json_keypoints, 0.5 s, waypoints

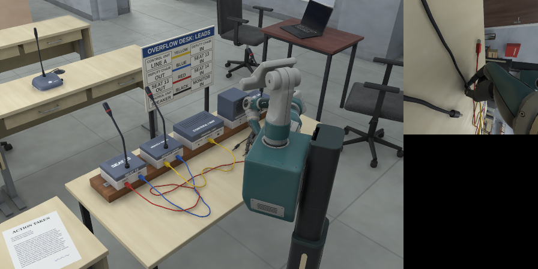R 268 -547 16, 30 60 -74, -94 33 -12, 1, tips 15 36 125, 15 62 127, 7 43 74, -10 40 66, -22 39 59. Base. Camera -131 993 1128, 32 -77 -55, -92 -39 0
{"arm": {"points": [231.3, -619.2, 104.0, 277.5, -550.1, 16.8, 257.5, -543.1, 14.3], "thumb": [14.8, 36.1, 125.1], "index": [15.2, 61.5, 126.5], "middle": [6.6, 43.2, 73.8], "ring": [-9.9, 40.1, 65.9], "little": [-21.6, 38.8, 59.4]}, "base": [0.0, 0.0, 0.000]}

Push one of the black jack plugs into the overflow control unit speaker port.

{"arm": {"points": [232.4, -619.3, 107.7, 278.2, -550.3, 20.4, 259.5, -543.8, 18.0], "thumb": [18.8, 63.5, 112.6], "index": [20.5, 34.5, 114.2], "middle": [6.6, 43.3, 69.8], "ring": [-9.9, 40.2, 61.8], "little": [-20.4, 40.1, 55.9]}, "base": [-0.1, 0.0, 0.000]}
